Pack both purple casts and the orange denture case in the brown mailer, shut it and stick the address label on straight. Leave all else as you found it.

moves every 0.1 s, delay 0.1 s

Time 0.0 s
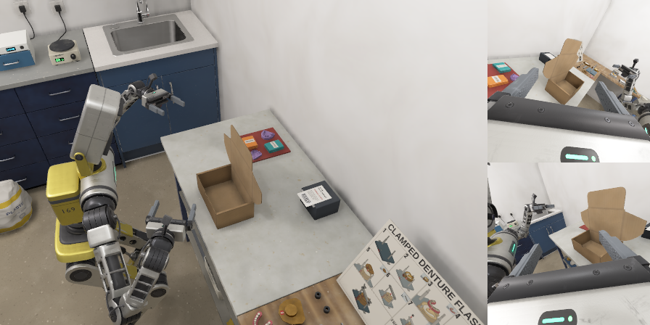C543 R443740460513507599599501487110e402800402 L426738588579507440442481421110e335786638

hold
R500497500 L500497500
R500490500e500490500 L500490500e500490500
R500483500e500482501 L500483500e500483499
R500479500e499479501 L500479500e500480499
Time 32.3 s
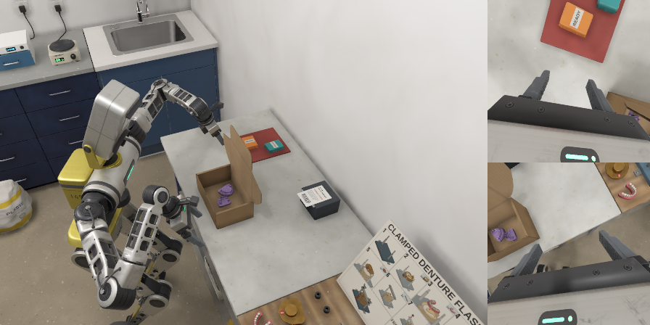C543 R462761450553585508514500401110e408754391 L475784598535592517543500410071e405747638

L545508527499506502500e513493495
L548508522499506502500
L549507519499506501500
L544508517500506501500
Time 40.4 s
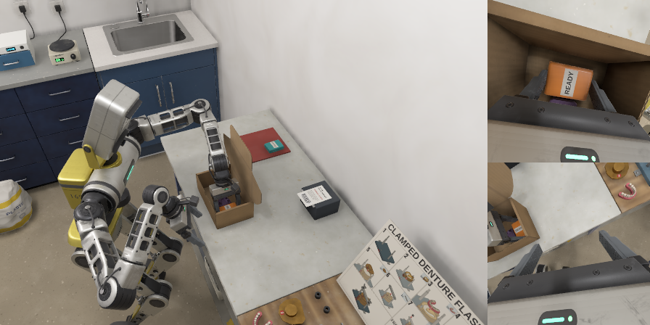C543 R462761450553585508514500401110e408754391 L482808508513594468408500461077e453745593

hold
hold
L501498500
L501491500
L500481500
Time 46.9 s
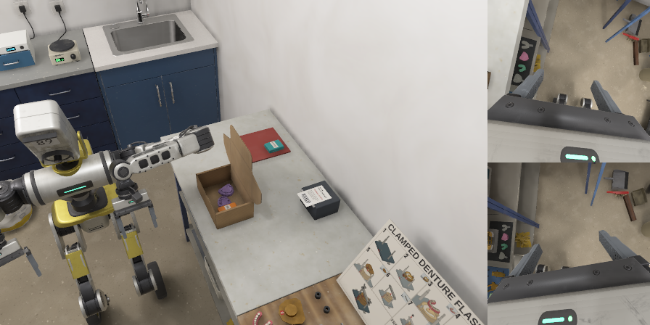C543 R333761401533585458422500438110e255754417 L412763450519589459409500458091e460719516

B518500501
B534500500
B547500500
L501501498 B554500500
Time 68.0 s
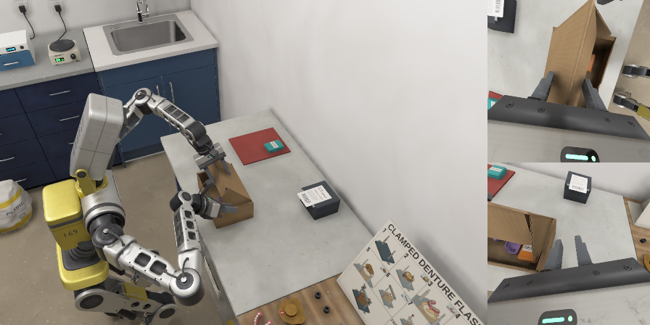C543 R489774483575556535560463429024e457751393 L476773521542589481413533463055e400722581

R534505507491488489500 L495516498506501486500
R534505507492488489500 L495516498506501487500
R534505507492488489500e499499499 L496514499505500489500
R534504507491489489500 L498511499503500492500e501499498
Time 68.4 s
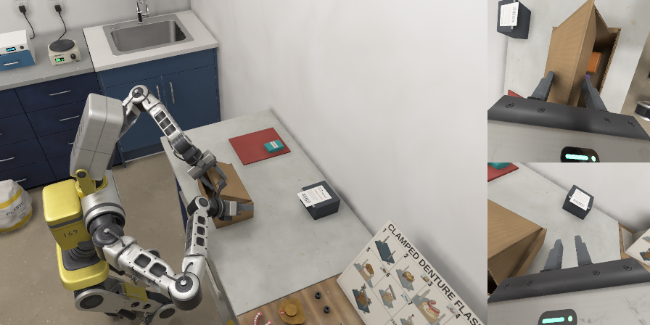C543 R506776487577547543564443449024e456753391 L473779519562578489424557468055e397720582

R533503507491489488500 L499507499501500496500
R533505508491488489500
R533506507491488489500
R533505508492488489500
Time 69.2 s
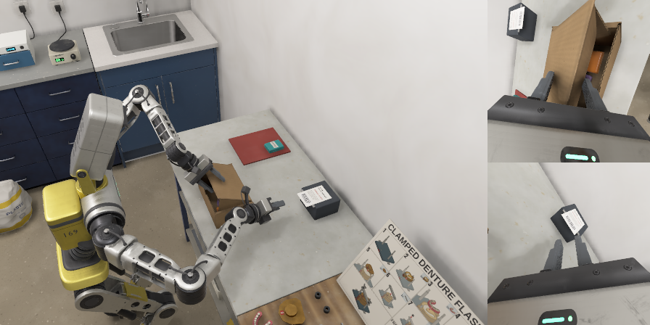C543 R533780493573536558552416487024e460754397 L472781519567574491428562469055e397720582

R528509515491488489500e511493523
R525511517492489490500e511492527 Le501499500
R519510516493491491500e509495525
R513508513495493493500e506499519
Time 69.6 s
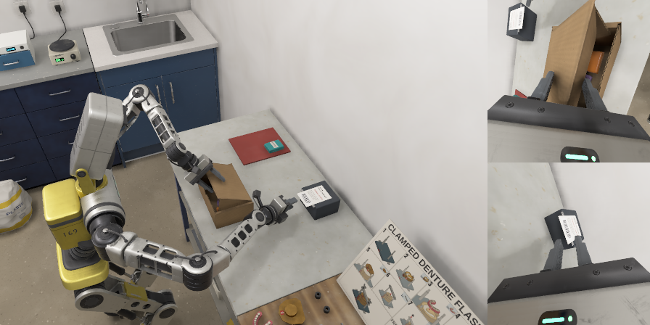C543 R546784500567532566536407508024e465751410 L472781519567574491428562469055e397720582

R507504507e503501510
R503501503499499499500
hold
hold
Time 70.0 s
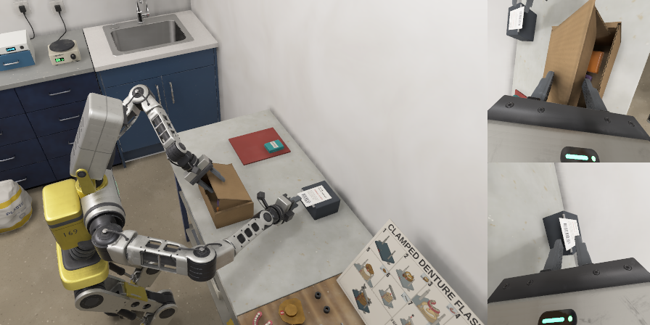C543 R548785503566531569531406513024e466751412 L472781519567574491428562469055e398719582

R500500499500500501516 L499502500498500507529
L497502499495500513500
L497502498493500516500
L495503498493500517500
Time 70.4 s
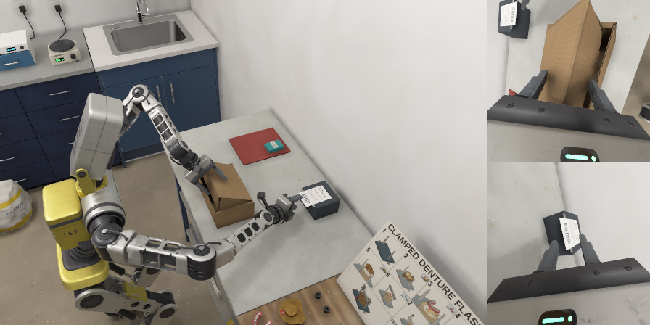C543 R548785502565532569532406514040e466750413 L471781519560579488422554467084e398720582

L494502497493500518500
R501501501 L494505497493500518500
R504503504 L495506498493500517500
R507505507 L495507498493500516500
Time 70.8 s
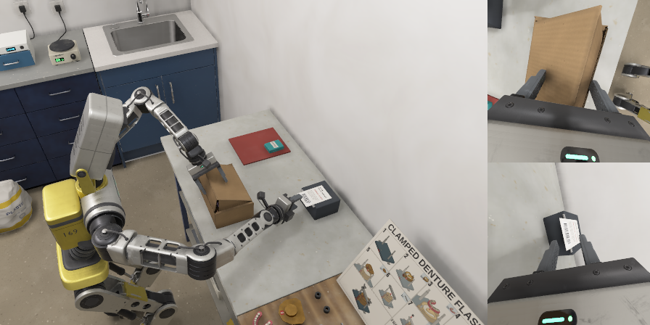C543 R548785503565532569532406514040e466750413 L469782518539590479412529463084e400723582

R510506510 L495508498494500515500
R511506511 L495509498495501514500
R510505511 L496509498495500513500
R509504509500501500500 L497508498496500510500
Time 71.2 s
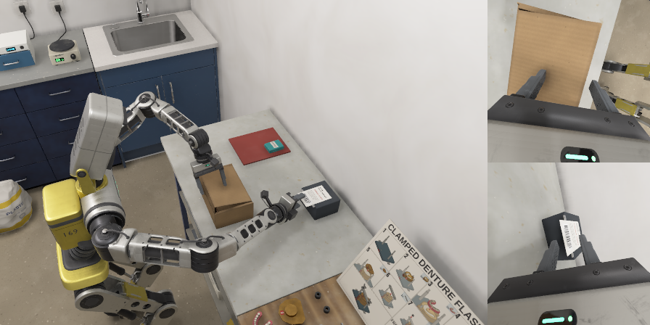C543 R552788507565532569532406514040e468750420 L467784517519594471408507462084e403728581

R507504508 L497507498497500508500
R505503505 L497506499498500506500
R503501503 L498505500
L499506500
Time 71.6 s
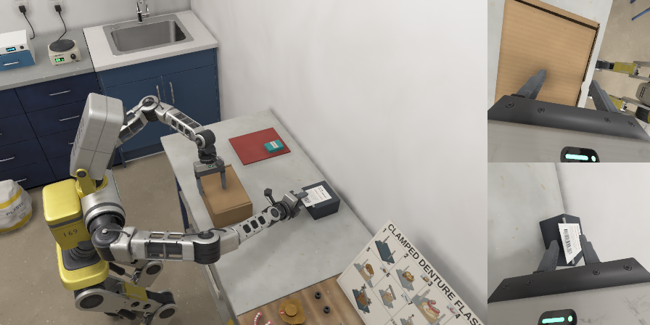C543 R555790510566532568532406513040e468750426 L466786516508594466408494461084e405731580

hold
hold
hold
hold
R500501499500500500460
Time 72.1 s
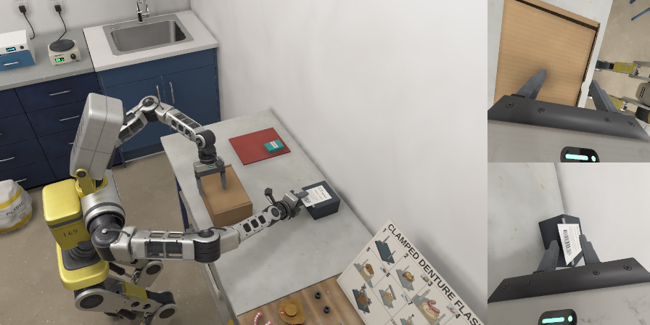C543 R556789510566532568532406513040e468750427 L466786516509594466408494461084e405732580

hold
R501500500
hold
R500501500 L499503500
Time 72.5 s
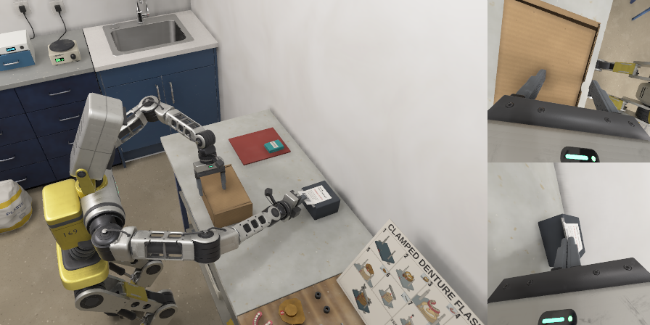C543 R556789510566532568532406513000e468750426 L466787516509594466408494461084e405732580

R497495499 L499497500
R492485497500499500500 L500488502
R484469494 L504479511501500500500
R477460492 L509476522501500498500
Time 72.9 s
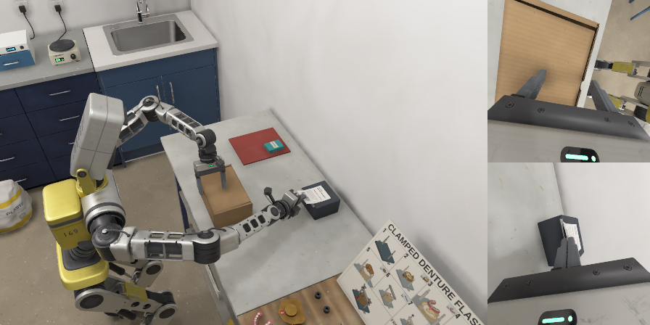C543 R553785509565532569531406513000e468746421 L466783517507594466408493462084e405730580

R466462495500500501500 L513480532501500497500
R456471500 L516484537501500497500
R450482506500500501500e492498475 L517486540502500497500e494496504
R447492510499500502500e494501483 L516487539502500496500
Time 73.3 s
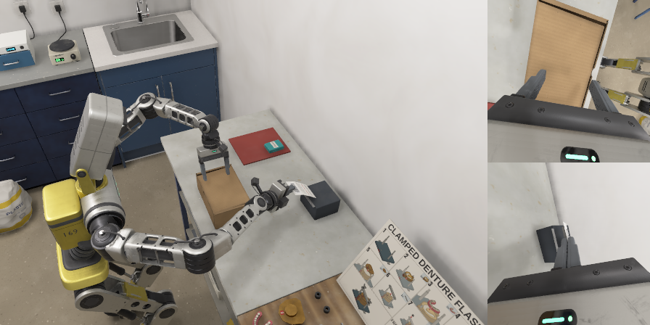C543 R540771507565532569532406513000e465741411 L471776529511594467408497462084e403729582

R445496513e496502489 L514488533
R445498513499500502500 L510492525501500498500
R445498513500500502500 L506496513
R445498513500500502500
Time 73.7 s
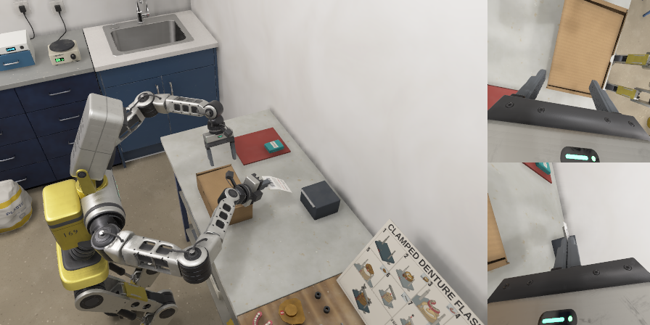C543 R517768512565534568534407514000e463741405 L477771543515594469408502462084e401728583

R445498513499500502500
R445498513499500502500e504493513
R445498513499500502500e505490518
R447498513499500502500e506491523
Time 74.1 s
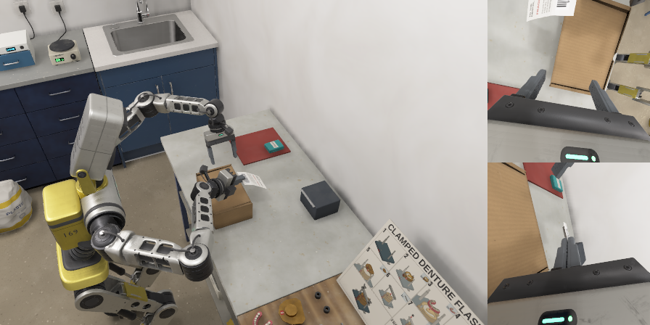C543 R490767517564537567537408515000e464740410 L478770544515594469408502462084e401728583

R456498511e506493522
R467499508500500501500e504494519
R482500504500500501500
hold
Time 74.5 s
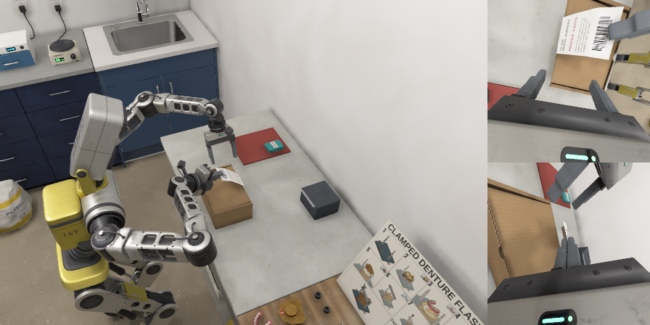C543 R474766521563538567538409516000e466737417 L478770544515594469408502462084e401728583

hold
hold
R497506499499501500500 L500500500500500500460
R494512497499502501500 L501501498500500500460
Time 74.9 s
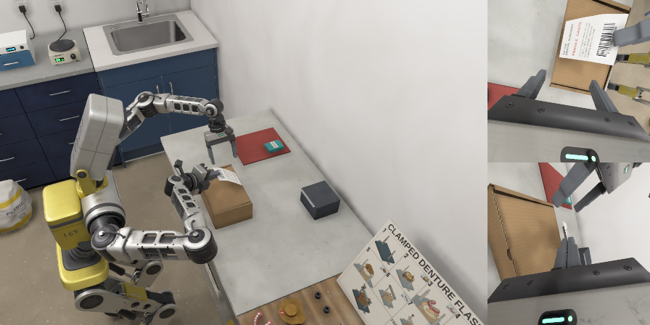C543 R472766521563539567539409516000e466737418 L478770544515594469408502462084e401728583

R493515497499502502500 L505505488500500500460
R494516497499501503500 L510510476500501500460
R494517497498500504500 L514514466500501500469
R493516497498500505500 L516516463500501499500
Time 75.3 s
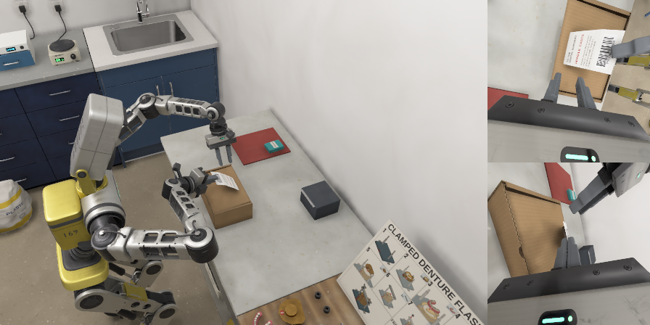C543 R470772520564541565542411516000e467740420 L480772539515594469407502462015e404729580

R494515498498500506500 L513520468
R495515498498500505500 L509523475500501499500
R497512499498500504500 L505523485
R497509499499500503500 L502520493
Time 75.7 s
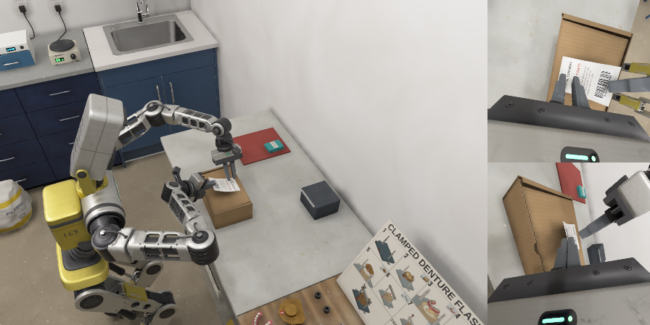C543 R467779519560548564548415519000e467742421 L485781526515594469407503464013e411733572

R498505500499500502500 L501514498500500500500
L500509499
L500506500
L500505500
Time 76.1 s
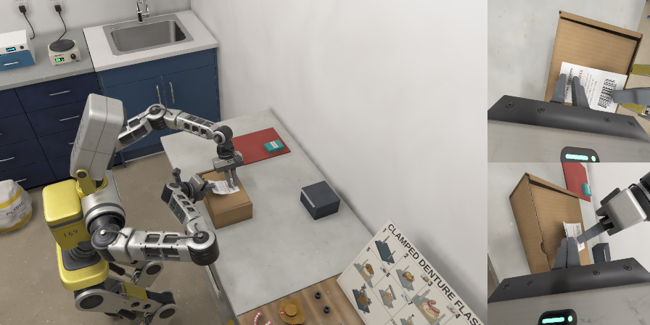C543 R467781519559551563551416520000e467743421 L486787524515594469407503464013e412736572

hold
hold
R501500500500500500513 L500505500500500501515
hold
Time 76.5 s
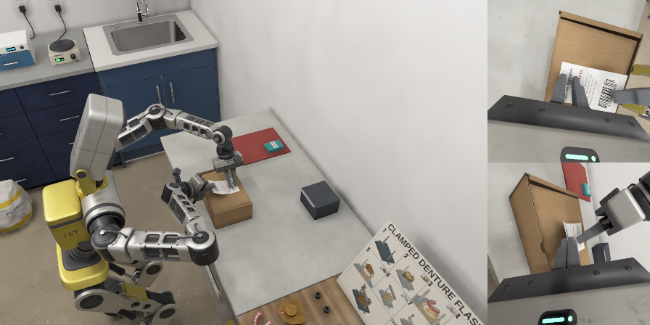C543 R467781519559551563551416520000e467743421 L486787524516594469407503464013e412736572

hold
hold
R498500499e500496500
R494501497500500501500
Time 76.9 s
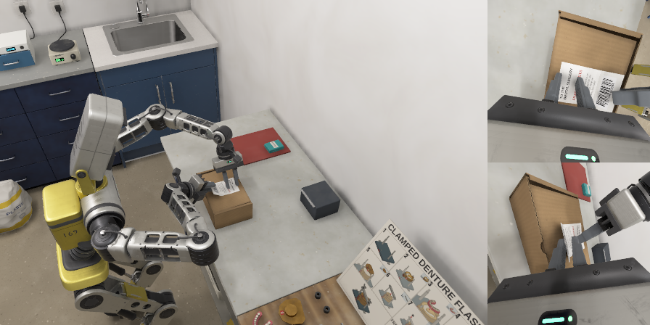C543 R467781519559551563551416520013e467743421 L486787524515594469407503464027e412736572

R490499491499500503500
R488495483498500505500
R492489473497500507500
R500483464497500509500
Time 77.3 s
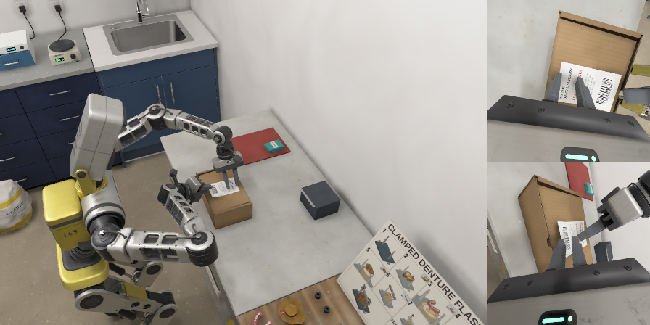C543 R462780513556555562555419522013e465740414 L486787524515594469407503464027e412736572

R508480460497500509500 L500501500
R513479459497500508500e471491444 L498493499
R516479460497500508500 L487487495
R518479460497500508500 L469486488e485482515
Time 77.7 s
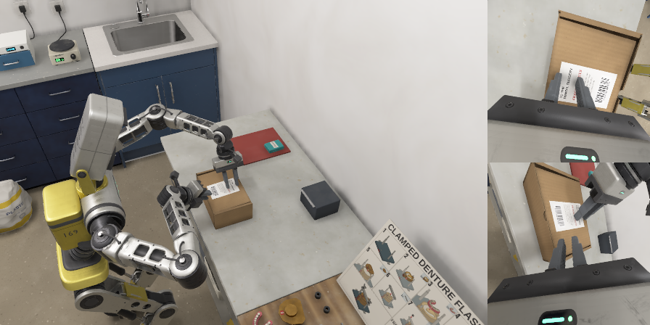C543 R465772498550563560564427525013e457737396 L486786523515594469407503464028e412735572

R516482464497500507500 L465496487
R513486471497500505500 L476509492
R509492481498500504500 L488516497
R505497492 L496514499
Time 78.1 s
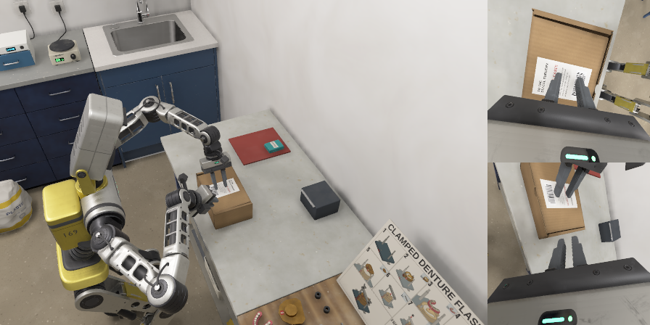C543 R471764483543570557570435528013e446739381 L474784519515594469407503464028e407730578

L499507500
L500503500
hold
hold
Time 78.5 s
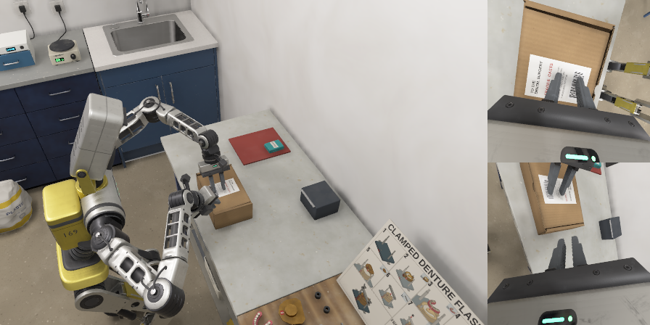C543 R473763481542571557572436528013e445740379 L473787519515594469407503464028e406731579

R500500500500500500540 L500494500500500500540
R500500500500500500540 L499484501500499500540
R500500500500500500540 L494474509500496500528
R500500500500500500518 L486472518499492500500
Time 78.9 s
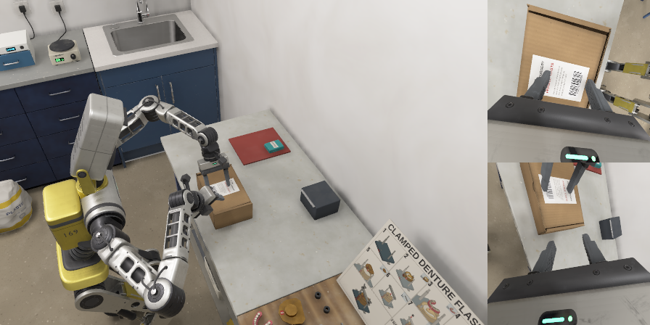C543 R473764481542571557572436528062e445740379 L472781520516594469408503461070e404729580

L479475526498487500500
L475480531498484500500
L474483534498484500500
L474483534497484500500e459491524
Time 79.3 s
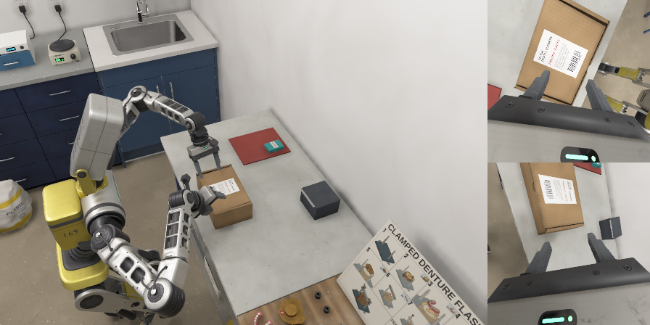C543 R473764481541571557572436528070e445740379 L461772533523593471418503442070e390724591

L474483534497484500500
L475483533498484500500
L479486528499486500500
L484490520499490500500
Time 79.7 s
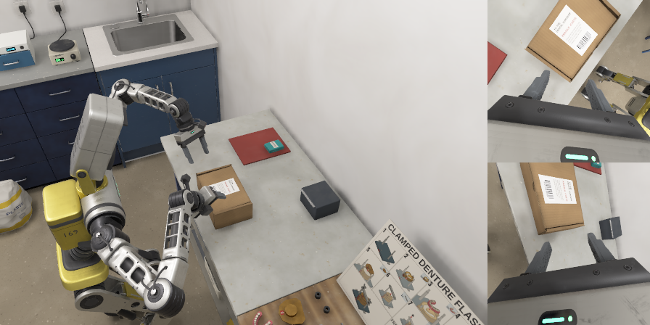C543 R473764481541571557572436528070e445740379 L452765545530592473432501426070e376722597

L491495511499495500500
hold
R500500500
hold
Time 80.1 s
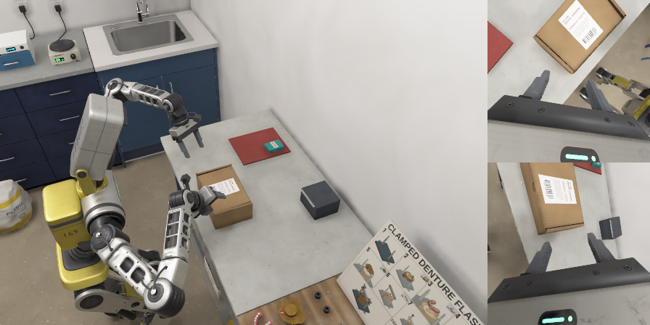C543 R473764481542571557572436528070e445740379 L449763549532591474438500422070e369723600

hold
hold
hold
hold
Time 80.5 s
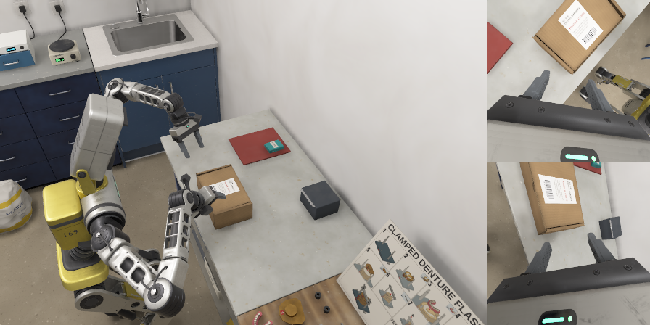C543 R473763481542571557572436528070e445740379 L449763549532591474437500422070e370723600

hold
hold
hold
hold
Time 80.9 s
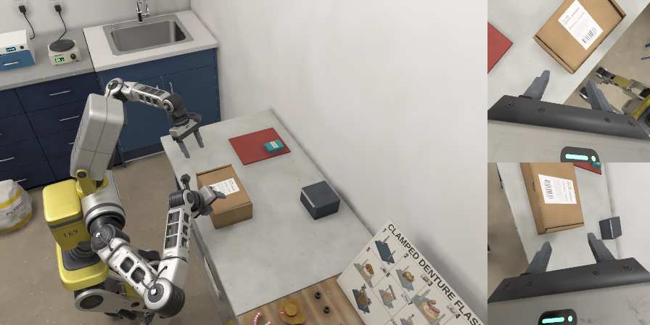C543 R473763481542571557572436528070e445740379 L449763549532591474437500422070e370723600

done
